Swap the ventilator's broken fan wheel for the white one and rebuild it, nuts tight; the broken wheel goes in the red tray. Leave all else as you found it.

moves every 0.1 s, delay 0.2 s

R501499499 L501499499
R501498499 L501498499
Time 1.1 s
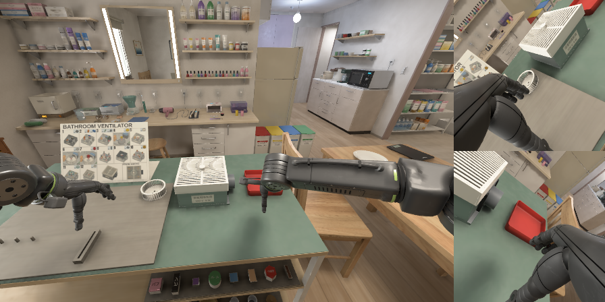C529 R531604354500600500519500598080t513490603i518589604m503590605r489590602l476588586e588544288 L415590328500600500481500402081t513510603i518411604m503410605r489410602l476412586e375572244 E512529

R501494499e499495500 L501494499e500494501
R501488499e499489500 L501488499e500488501
R501481498e500483500 L501481498e500482501
R501475498e500478500 L501474498e500478502
R501471498e500475500 L501470498e500475502
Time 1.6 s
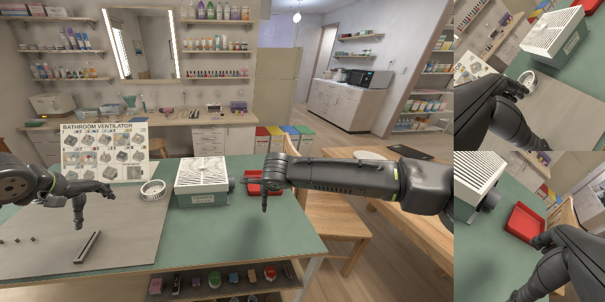C529 R531604354500600500519500598080t513490603i518589604m503590605r489590602l476588586e588544288 L415590328500600500481500402081t513510603i518411604m503410605r489410602l476412586e375571244 E512529

R501470499e499473500 L500469499e500473502
R500471499e499474500 L500471499e500473502
R500474499e499476501 L500474499e500475501
R500474499e499475501 L501474499e500474501
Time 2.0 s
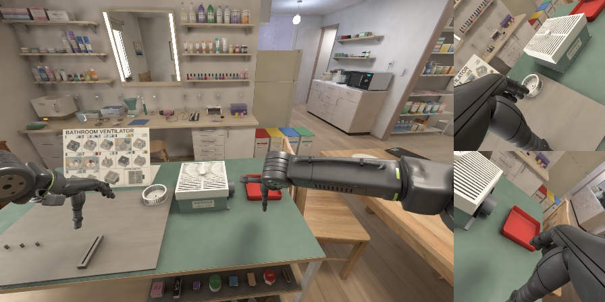C529 R531603354500600500519500598080t513490603i518589604m503590605r489590602l476588586e588543288 L415589328500600500481500402081t513510603i518411604m503410605r489410602l476412586e375571245 E512529

R501473499e500474501 L501473499e500473501
R501471499e500472500 L501471498e500471500
R501470498e500472500 L501470498e500471501
R501472498e499473500 L501471498e500471501
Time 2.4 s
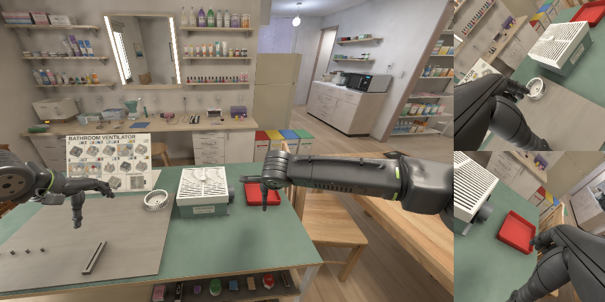C529 R531603354500600500519500598080t513490603i518589604m503590605r489590602l476588586e588542288 L415589328500600500481500402081t513510603i518411604m503410605r489410602l476412586e375570245 E512529

R501475499e499475501 L501475499e500474501
R501473499e499474501 L501473499e500473501
R501472499e499473501 L501472499e500472501
R501471499e499472500 L501470499e500471501
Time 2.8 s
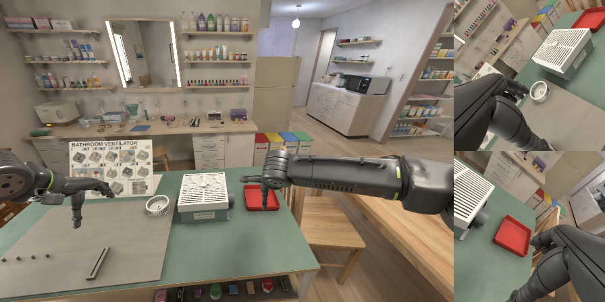C529 R531602354500600500519500598080t513490603i518589604m503590605r489590602l476588586e588543288 L415588328500600500481500402081t513510603i518411604m503410605r489410602l476412586e375571245 E512529

R501473498e499474501 L501473498e500472501
R501472498e499474501 L501472498e500472501
R501472498e499474501 L501472498e500472501
R501472499e499474501 L501472499e500472501
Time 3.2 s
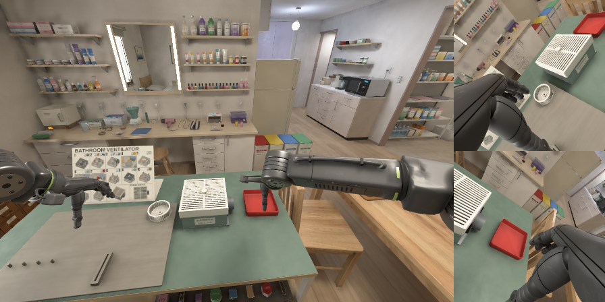C529 R531602354500600500519500598080t513490603i518589604m503590605r489590602l476588586e588542288 L415589328500600500481500402081t513510603i518411604m503410605r489410602l476412586e375570245 E512529

R501472499e499473501 L501472499e500472501
R501473499e499473501 L501472499e500471500
R501475499e499473501 L501475499e500471499
R501480498e499477501 L501480498e500474498
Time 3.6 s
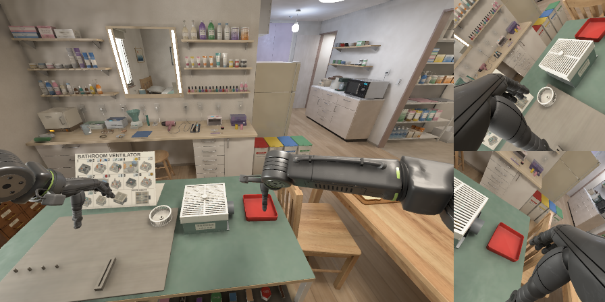C529 R531603354500600500519500598080t513490603i518589604m503590605r489590602l476588586e588542288 L415589328500600500481500402081t513510603i518411604m503410605r489410602l476412586e375570245 E512529

R501486498e499484501 L501486498e500482499
hold
hold
hold
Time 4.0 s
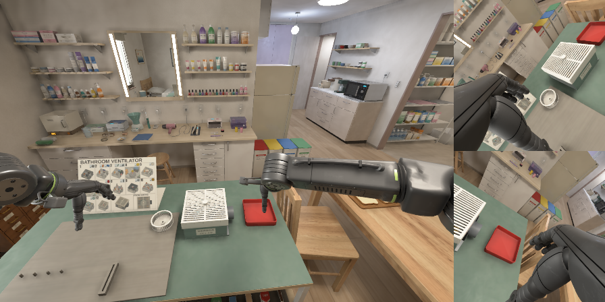C529 R531604354500600500519500598080t513490603i518589604m503590605r489590602l476588586e588544288 L415591328500600500481500402081t513510603i518411604m503410605r489410602l476412586e375572244 E512529

hold
E504500
E522502
E551505
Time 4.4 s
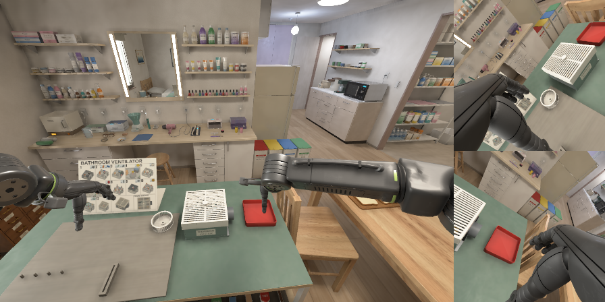C529 R531605354500600500519500598080t513490603i518589604m503590605r489590602l476588586e588544288 L415591328500600500481500402081t513510603i518411604m503410605r489410602l476412586e375572244 E512529

E585509
E615512
R500499499 E637514
E648515
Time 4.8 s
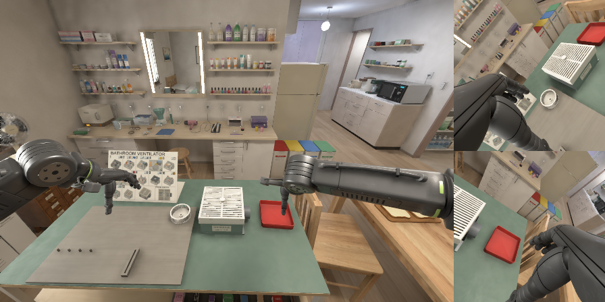C531 R559604344500600500541500591080t513490603i518589604m503590605r489590602l476588586e600544267 L441590345500600500459500409081t513510603i518411604m503410605r489410602l476412586e382571273 E525530

E647515
E634514
E611512
E579508
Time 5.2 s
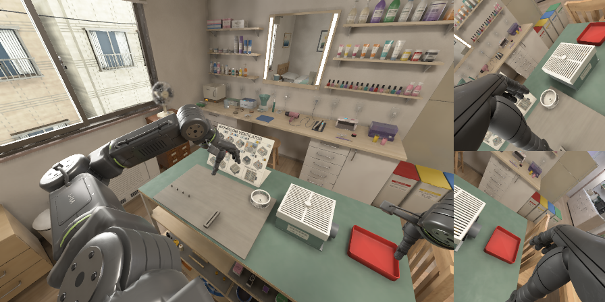C534 R611603298500600500582500557080t513490603i518589604m503590605r489590602l476588586e606542211 L510589360500600500418500443081t513510603i518411604m503410605r489410602l476412586e422570328 E556533

hold
hold
L499499499
hold
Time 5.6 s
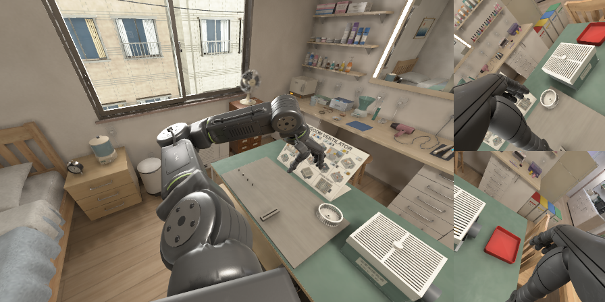C536 R630602250500600500598500521080t513490603i518589604m503590605r489590602l476588586e591541172 L561588346500600500402500479081t513510603i518411604m503410605r489410602l476412586e468569351 E579536

hold
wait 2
B500500501
B500499505
B501498512
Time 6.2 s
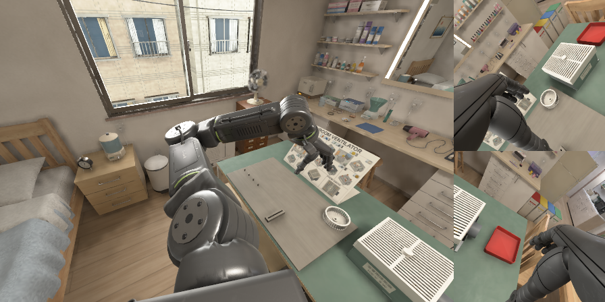C536 R630602247500600500598500518080t513490603i518589604m503590605r489590602l476588586e590541170 L563588345500600500402500482081t513510603i518411604m503410605r489410602l476412586e470569352 E580536

B501496519
B502495526
B502494534
B502493541
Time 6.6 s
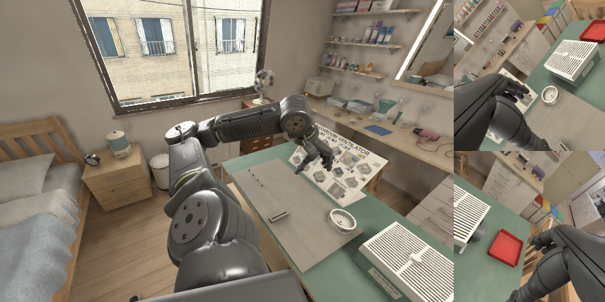C536 R630602247500600500598500518080t513490603i518589604m503590605r489590602l476588586e590541170 L563588345500600500402500482081t513510603i518411604m503410605r489410602l476412586e470569352 E580536

B503491546
B504490552
B504489558
B504488564
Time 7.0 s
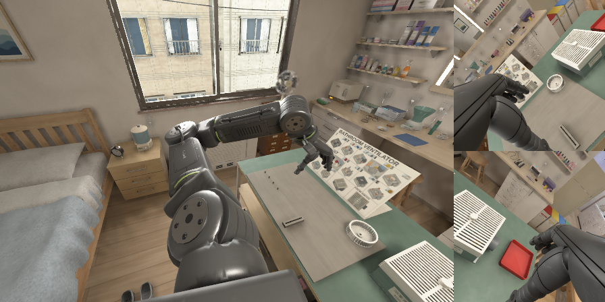C536 R630602247500600500598500518080t513490603i518589604m503590605r489590602l476588586e589541168 L563588345500600500402500482081t513510603i518411604m503410605r489410602l476412586e473569352 E580536

B504487568
B505487572
B505486576
B506485579
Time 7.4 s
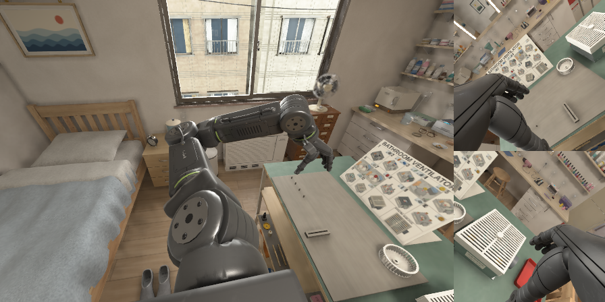C536 R630602247500600500598500518080t513490603i518589604m503590605r489590602l476588586e588541168 L563588345500600500402500482081t513510603i518411604m503410605r489410602l476412586e473569353 E580536

B506485582
B506485584
B506485585
B506484585
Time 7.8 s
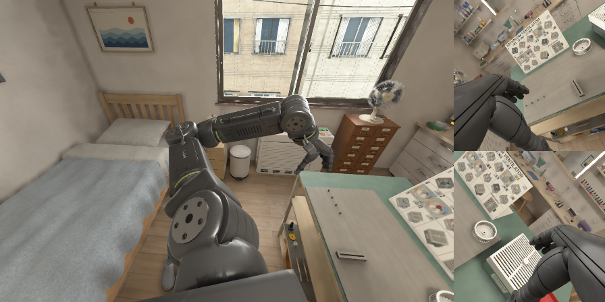C536 R630602247500600500598500518080t513490603i518589604m503590605r489590602l476588586e590541170 L563588345500600500402500482081t513510603i518411604m503410605r489410602l476412586e470569352 E580536

B506484585
B506484585
B506485584
B505485582
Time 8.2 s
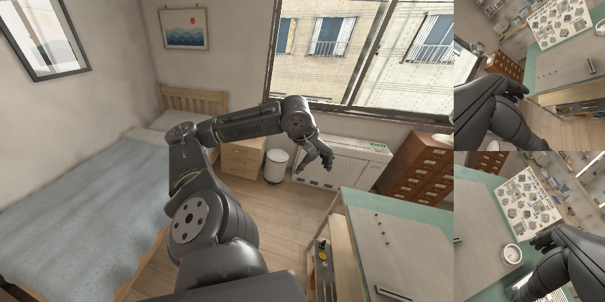C536 R630602247500600500598500518080t513490603i518589604m503590605r489590602l476588586e590541170 L563588345500600500402500482081t513510603i518411604m503410605r489410602l476412586e470569352 E580536

B505485580
B505486577
B505487574
B505487569
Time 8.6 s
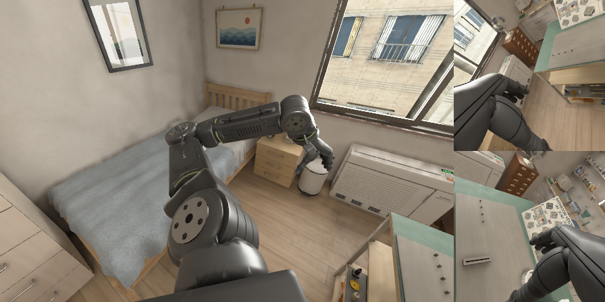C536 R630602247500600500598500518080t513490603i518589604m503590605r489590602l476588586e590541170 L563588345500600500402500482081t513510603i518411604m503410605r489410602l476412586e470569352 E580536

B504488564
B504489559
B504490554
B503491549
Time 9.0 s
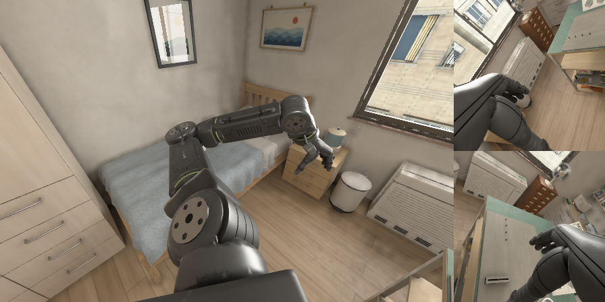C536 R630602247500600500598500518080t513490603i518589604m503590605r489590602l476588586e590541170 L563588345500600500402500482081t513510603i518411604m503410605r489410602l476412586e470569352 E580536

B502492542
B502493535
B502495528
B502496521
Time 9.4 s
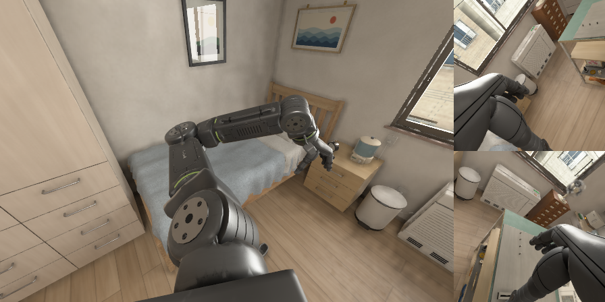C536 R630602247500600500598500518080t513490603i518589604m503590605r489590602l476588586e589541169 L563588345500600500402500482081t513510603i518411604m503410605r489410602l476412586e472569352 E580536

B501497514
B500499507
hold
hold
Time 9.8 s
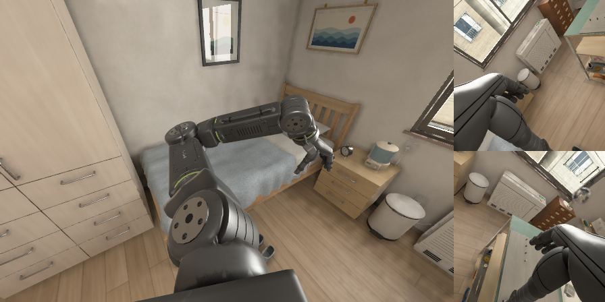C536 R630602247500600500598500518080t513490603i518589604m503590605r489590602l476588586e590541170 L563588345500600500402500482081t513510603i518411604m503410605r489410602l476412586e471569352 E580536

hold
hold
hold
E493501
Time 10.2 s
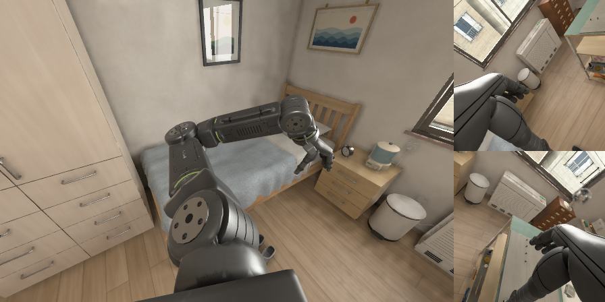C536 R630602247500600500598500518080t513490603i518589604m503590605r489590602l476588586e590541170 L563588345500600500402500482081t513510603i518411604m503410605r489410602l476412586e470569352 E580536

E478501
E456502
E430503
E405504
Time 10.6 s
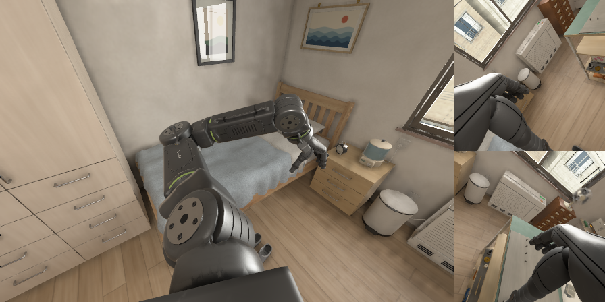C536 R629602253500600500597500523080t513490603i518589604m503590605r489590602l476588586e592541174 L558588348500600500403500477081t513510603i518411604m503410605r489410602l476412586e464569350 E577536

E381505
E361506
E345506
E332507
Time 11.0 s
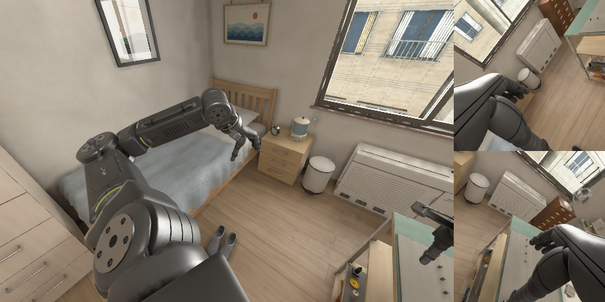C537 R608601302500600500580500560080t513490603i518589604m503590605r489590602l476588586e606541215 L505587360500600500420500440081t513510603i518411604m503410605r489410602l476412586e419568325 E554537

E323507
E319508
E320508
E325507
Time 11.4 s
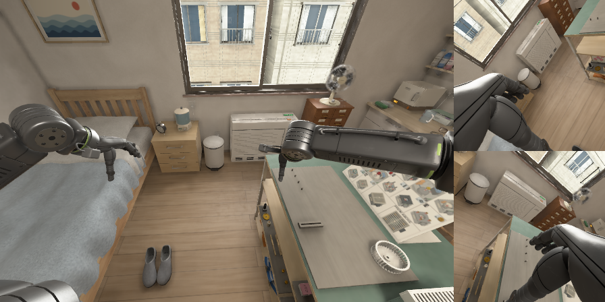C539 R533601355500600500521500598080t513490603i518589604m503590605r489590602l476588586e589540288 L417587330500600500479500402081t513510603i518411604m503410605r489410602l476412586e375568247 E512539

E335507
E349506
E367505
E388504
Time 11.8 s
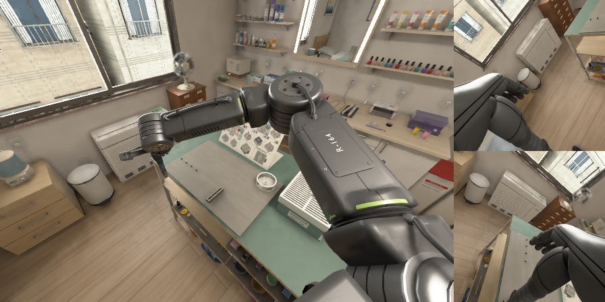C541 R438600343500600500449500586080t513490603i518589604m503590605r489590602l476588586e525540332 L370586246500600500551500414081t513510603i518411604m503410605r489410602l476412586e396567156 E470541

E412504
E439503
E465502
hold
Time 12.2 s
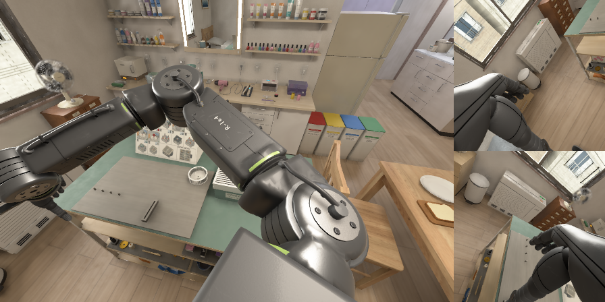C542 R391599298500600500414500550080t513490603i518589604m503590605r489590602l476588586e472539330 L378586181500600500586500450081t513510603i518411604m503410605r489410602l476412586e444567115 E441542

hold
hold
hold
hold
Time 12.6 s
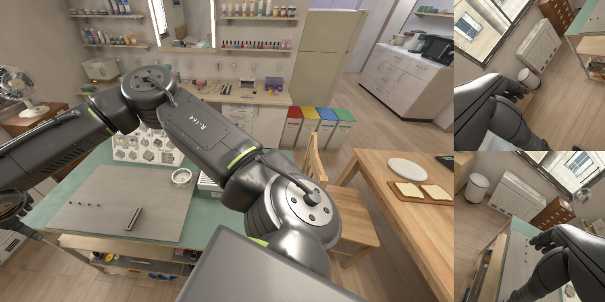C542 R387599292500600500411500545080t513490603i518589604m503590605r489590602l476588586e466539329 L381586174500600500589500454081t513510603i518411604m503410605r489410602l476412586e450567111 E438542

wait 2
Rr500498500
Ri501500500m501500500r500479500l501492504
Ri502500500r501454487l503466504
Rm502500500r502450465l506448486
Rr502467455l505456464
Rr501490469l503479463
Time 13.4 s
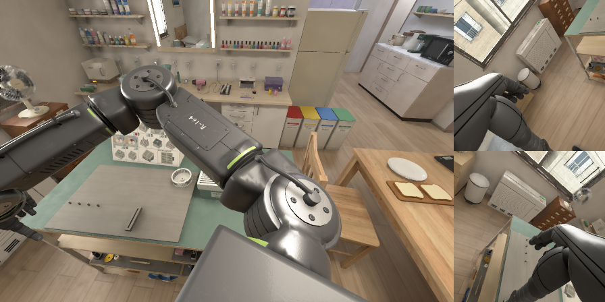C542 R387599292500600500411500545080t513490603i519589604m504590605r490555597l478565592e466539329 L381586174500600500589500455081t513510603i518411604m503410605r489410602l476412586e450567111 E438542

Rr501499486l500498479
Rr500500496l500500494
Rl501500498
R502500498499499500500r500500499
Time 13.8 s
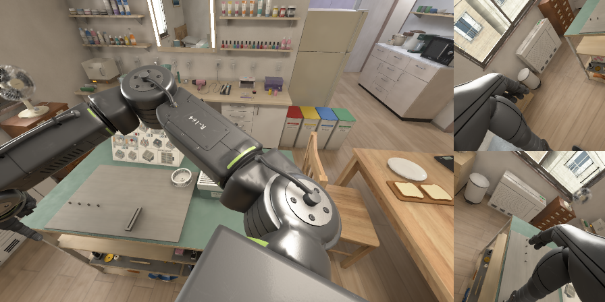C542 R387599292500600500411500545080t513489603i520589604m505590605r492534556l482532553e466539329 L381586174500600500589500455081t513510603i518411604m503410605r489410602l476412586e450567111 E438542

R502501494498498500500l500501498e499507501
R501502488496496500500e498514502
R501503481493493500500l500500499e498522504
R501503476490491500500l500500499e498530505
R501502473487489501500e499539506
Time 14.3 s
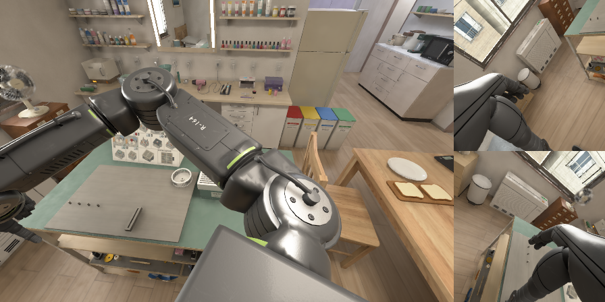C542 R387600290501600498410501544080t513489603i520589604m505590605r492534556l482533551e466541329 L381585174500600500589500455081t513510603i518411604m503410605r489410602l476412586e450567111 E438542

R501500474485488502500e501546507
R501497477484488503500e504553506
R501495485482489505500e509560506
R501494497481491507500e515564506
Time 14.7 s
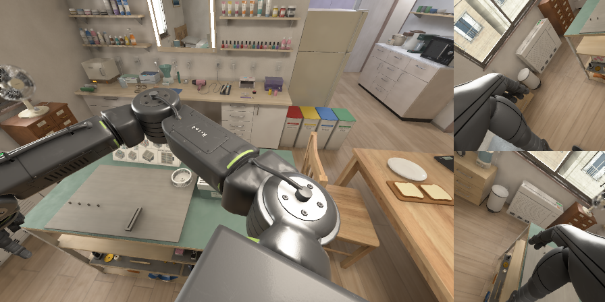C542 R387601281501599486406506533080t513489603i520589604m505590605r492534556l482533550e466552331 L381586174500600500589500455081t513510603i518411604m503410605r489410602l476412586e450567112 E438542

R501495512481494508500e522568505
R502499530482498509500e528570502
R506505549484502510500e536571500
R512514568487506510500e545570498
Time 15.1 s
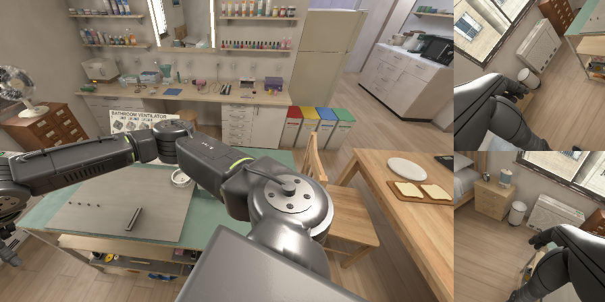C542 R387598278498593464402505520080t513489603i520589604m505590605r492534556l482533550e472577333 L381585174500600500589500454081t513510603i518411604m503410605r489410602l476412586e450567112 E438542

R521525586491510509500e553568495
R533536600494514507500e559563492
R548546610499517505500e566557489
R564554615503519502500e570549487
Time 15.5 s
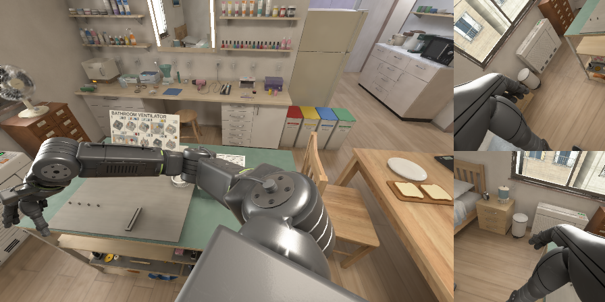C542 R389602299485586451403498526080t513489603i520589604m505590605r492534556l482533550e488599333 L381585174500600500589500454081t513510603i518411604m503410605r489410602l476412586e450567111 E438542

R581559617507521498500e573540486
R596560613510521494500e574531484
R609556607513520491500e573522484
R617549597515519488500e571514484
